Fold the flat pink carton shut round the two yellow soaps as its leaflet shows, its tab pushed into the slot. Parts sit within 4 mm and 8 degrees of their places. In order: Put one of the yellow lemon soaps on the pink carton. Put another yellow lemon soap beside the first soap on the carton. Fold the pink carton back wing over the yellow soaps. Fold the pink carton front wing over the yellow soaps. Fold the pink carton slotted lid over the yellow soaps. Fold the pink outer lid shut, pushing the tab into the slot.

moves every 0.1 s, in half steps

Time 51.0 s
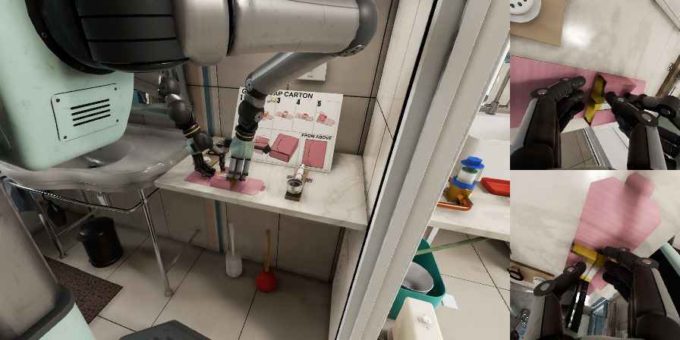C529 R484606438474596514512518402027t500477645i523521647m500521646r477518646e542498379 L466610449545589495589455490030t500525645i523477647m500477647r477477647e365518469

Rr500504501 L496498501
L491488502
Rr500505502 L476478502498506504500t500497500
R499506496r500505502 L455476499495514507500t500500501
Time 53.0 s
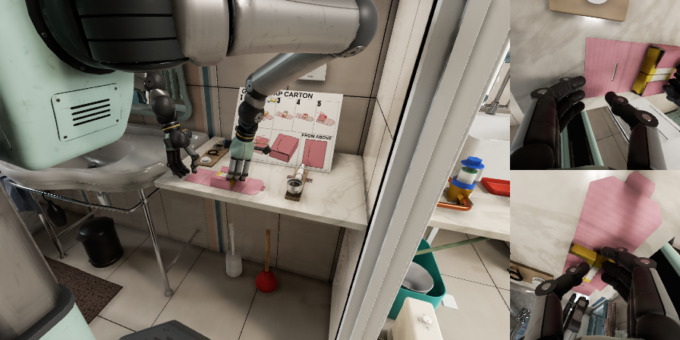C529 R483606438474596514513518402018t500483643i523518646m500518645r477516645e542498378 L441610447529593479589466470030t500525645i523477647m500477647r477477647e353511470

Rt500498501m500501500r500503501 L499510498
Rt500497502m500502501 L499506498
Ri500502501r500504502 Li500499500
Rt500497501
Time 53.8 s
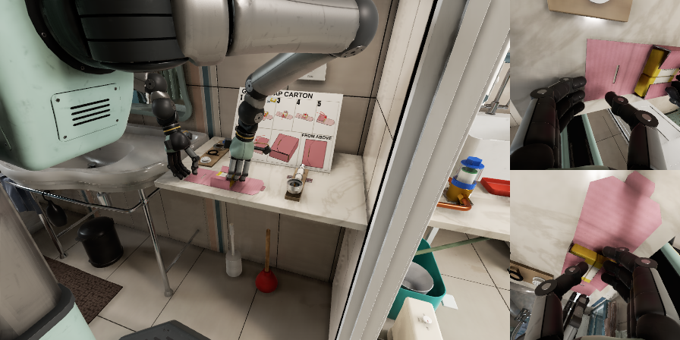C529 R483606438474596514512518402022t500481644i523520647m500520646r477516645e542498378 L441612447529594479589466470030t500525645i523478646m500477647r477477647e353512470

hold
Rt500498500 L502500496
L503500495
R499506498 L505500493i500497501
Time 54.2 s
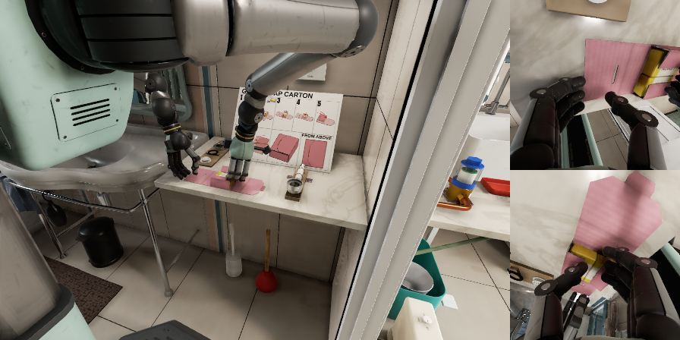C529 R483606438474596514512518402023t500480644i523520647m500520646r477516645e542498378 L441611447529594479589466470030t500525645i523477646m500477647r477477647e354512470

L505500493
L506500495i500498501
hold
L502498496
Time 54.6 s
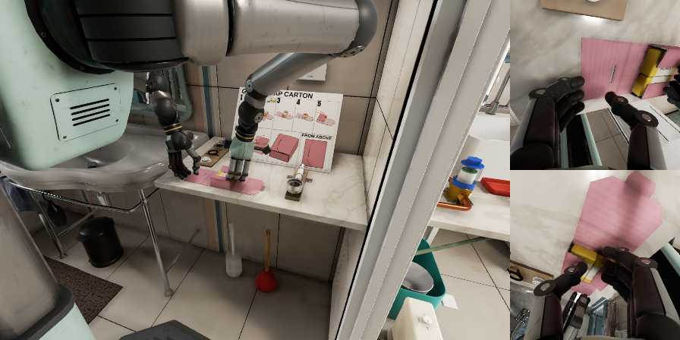C529 R483606438474596514512518402024t500479644i523520647m500520646r477516645e542498379 L442611447528594479589466470031t500525645i523476646m500476647r477477647e355512470

L502494496i500499501m500501499
L502488496i500500501m500502499
L503482497
L503478497i500502500
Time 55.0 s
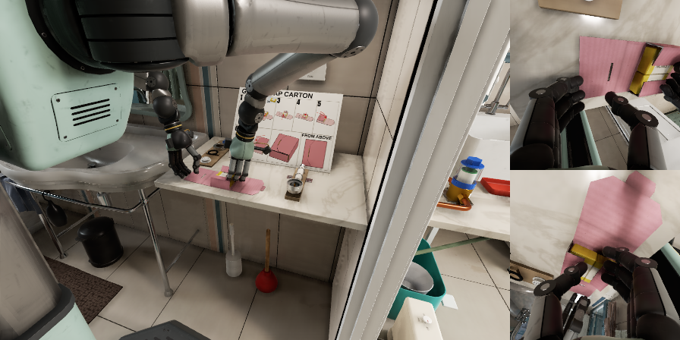C529 R483606438474595514513518402024t500479644i523520647m500520646r477516645e542498378 L443609446528594479589466470030t500525645i523473648m500477646r477477647e355511470

L505476496i500504499m500499500
L509474495
L510472494i500506498
L515472493i500507498
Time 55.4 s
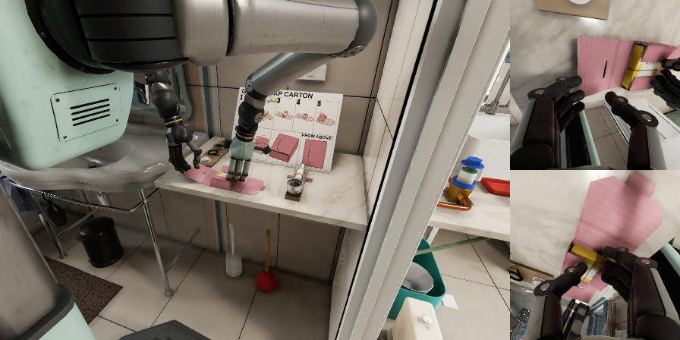C529 R483606438474596514513518402024t500479644i523520647m500520646r477516645e542498378 L444604446528594479589466470031t500525645i523472648m500477646r477477647e356509471

L515476493i500509498
L510486494i500510498m500501500
Li500512497
L505500496i500512497
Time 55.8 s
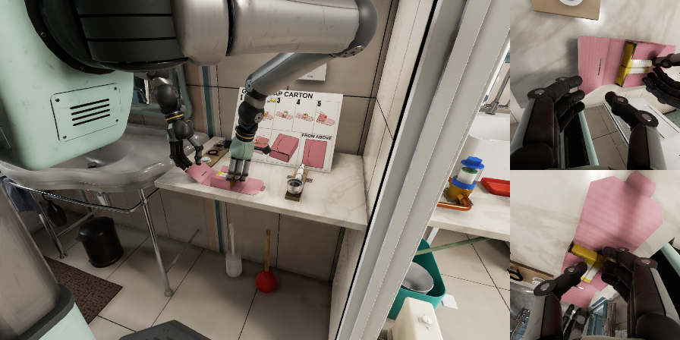C529 R484606438474596514513518402024t500479644i523520647m500520646r477516645e542498379 L446601445528594479589466470030t500525645i523474647m500477646r477477647e357507471

Li500511497
Li500511498
hold
hold
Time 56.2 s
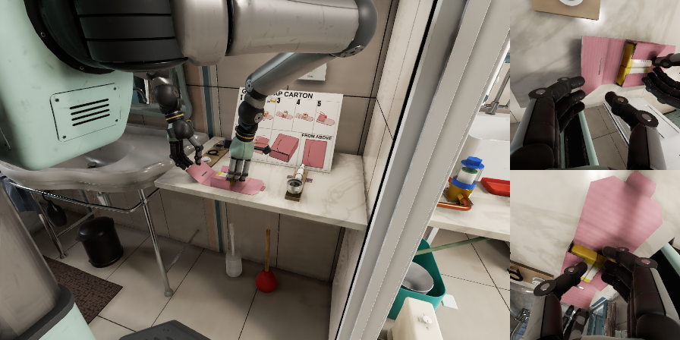C529 R483606438474596514513518402024t500479644i523520647m500520646r477516645e542498379 L446600445528594479590467470030t500525645i523476646m500477646r477477647e357507471

Li500510498
L496504495
L481510490
L469516485i500508499
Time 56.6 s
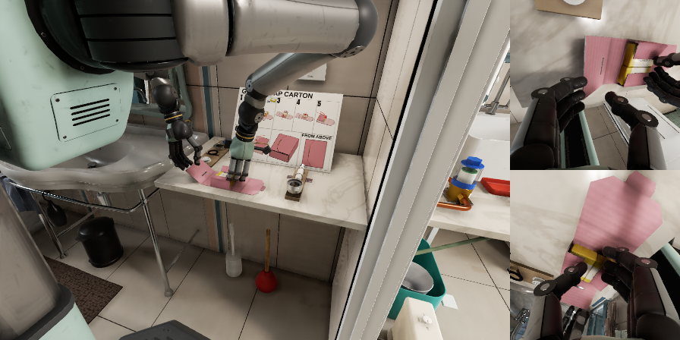C529 R484606438474595514513518402024t500479644i523520647m500520646r477516645e542498379 L444601445528594479589466470030t500525645i523481645m500477646r477477647e355507471

L467518483i500502500
L473522481i500494501
L482532479i500493501
Rt500499501 L489534478i500494501
